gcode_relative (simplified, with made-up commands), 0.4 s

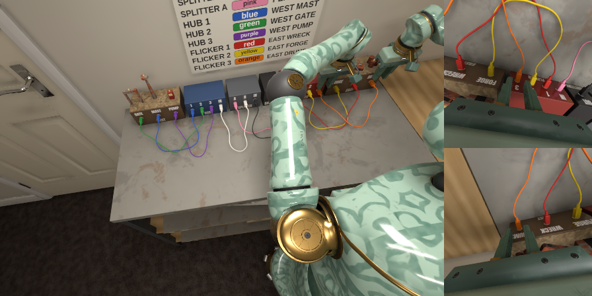R 636 -243 91, 14 0 -99, 0 100 0, 24. L 637 -36 90, 17 0 -99, -1 100 0, 24. Base. Camera 77 363 692, 51 2 -86, -13 -99 -9

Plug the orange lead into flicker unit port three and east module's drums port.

T1 G91 G1 X-23.1 Y0.3 Z54.4
T2 G91 G1 X-24.8 Y1.4 Z54.2
